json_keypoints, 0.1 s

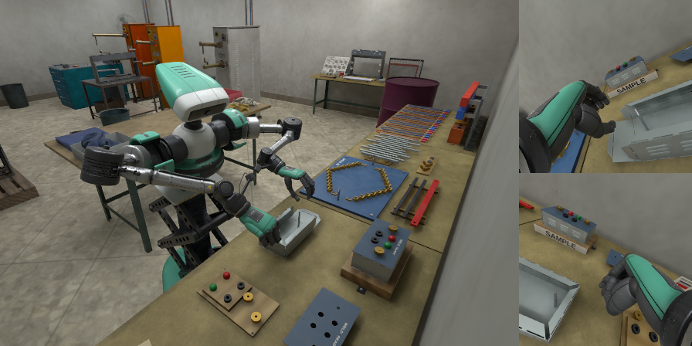R 601 -120 117, 16 29 -94, 98 5 19, 0, tips 21 44 80, 17 48 125, 6 44 74, -10 40 67, -22 39 59. L 530 144 113, 52 -2 -86, -84 -21 -50, 35, tips 15 -22 124, 21 -72 125, 4 -72 125, -12 -72 122, -28 -74 109. Base. Camera 1019 -651 721, -59 65 -48, 75 66 -1
{"right": {"points": [581.5, -154.9, 229.9, 591.2, -120.6, 114.8, 610.8, -119.5, 118.5], "thumb": [21.2, 44.0, 80.2], "index": [17.4, 48.3, 124.7], "middle": [6.0, 43.6, 74.3], "ring": [-10.2, 39.8, 66.5], "little": [-21.8, 39.2, 59.4]}, "left": {"points": [467.7, 146.3, 215.5, 506.5, 138.0, 99.0, 552.8, 149.5, 126.6], "thumb": [14.9, -22.0, 124.5], "index": [20.8, -72.5, 125.5], "middle": [4.3, -71.9, 125.3], "ring": [-12.3, -72.1, 121.8], "little": [-27.7, -74.5, 109.3]}, "base": [0.0, 0.0, 0.000]}

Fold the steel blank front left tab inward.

{"right": {"points": [581.7, -154.7, 229.7, 591.5, -120.4, 114.7, 611.1, -119.4, 118.4], "thumb": [22.0, 44.0, 80.2], "index": [17.2, 48.8, 125.1], "middle": [6.0, 43.4, 74.2], "ring": [-10.2, 39.8, 66.4], "little": [-22.1, 38.8, 59.8]}, "left": {"points": [435.6, 161.2, 186.7, 486.0, 163.5, 75.1, 524.1, 175.3, 103.2], "thumb": [14.9, -23.0, 124.5], "index": [20.8, -70.5, 125.5], "middle": [4.3, -69.9, 125.3], "ring": [-12.3, -71.2, 121.8], "little": [-27.7, -73.5, 109.3]}, "base": [0.2, 0.0, 0.000]}
